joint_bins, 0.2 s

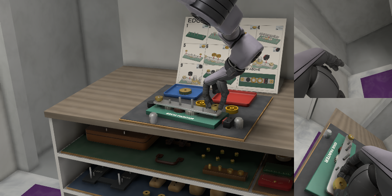R joints -19 55 80 100 -55 -86, 294 -522 73, 1 0 -100, 57 82 0, 19, tips 15 29 124, 22 64 126, 5 61 125, -12 41 57, -27 38 52. L joints 22 23 85 23 -70 -2, 593 425 230, 0 0 -100, -100 0 0, 96, tips 15 12 123, 26 -105 124, 5 -106 125, -16 -106 122, -40 -102 103. Torso joints 623. Base. Camera -985 -478 599, 92 13 -36, 11 -99 -7

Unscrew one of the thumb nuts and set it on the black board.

127 129 129 129 129 129 11 128 128 128 128 128 128 128 128 128 128 128 128 128 128 128 128 128 128 128 128 128 255 128 128 128 128 128 128 128 128 128 128 128 128 128 128 128 128 128 128 128
